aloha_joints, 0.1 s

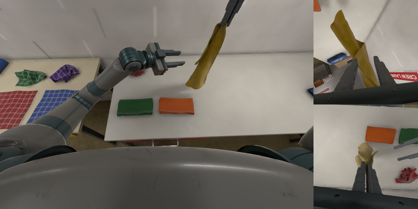R joints 120 43 -100 95 113 -99 56, 596 -266 1323, 0 0 -100, 7 100 0, 4. L joints 44 21 -50 125 40 -58 -5, 578 -115 1171, 45 -82 -34, 87 34 35, 45. Torso joints 841. Base. Head 0 62. Camera 121 -1 1547, 47 0 -88, 0 -100 0
[0.773, 0.366, -0.880, 2.175, 0.705, -1.007, -0.090, 0.35, 2.102, 0.748, -1.753, 1.658, 1.973, -1.721, 0.979, 0.03, 0.841, 0.000, 0.000, 0.000, 0.000, 1.082]

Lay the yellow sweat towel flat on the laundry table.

[0.688, 0.299, -0.895, 2.241, 0.487, -1.076, -0.014, 0.34, 2.103, 0.748, -1.753, 1.659, 1.973, -1.721, 0.982, 0.01, 0.841, 0.000, 0.000, 0.000, -0.001, 1.081]
